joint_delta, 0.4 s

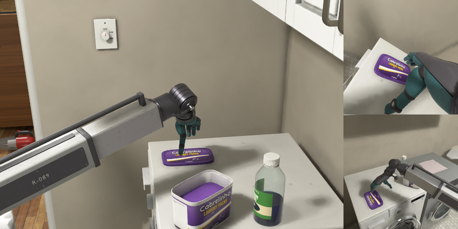R joints -27 102 192 26 -78 -49, 647 404 90, 0 -3 -100, 24 97 -3, 93, tips 14 -24 115, 21 117 110, 4 119 115, -13 120 110, -29 114 88. Torso joints 508. Camera 481 -1005 806, 8 92 -39, 99 -10 -2

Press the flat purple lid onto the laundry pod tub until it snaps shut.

R470465544536490406500t501499500i500500500l500501499
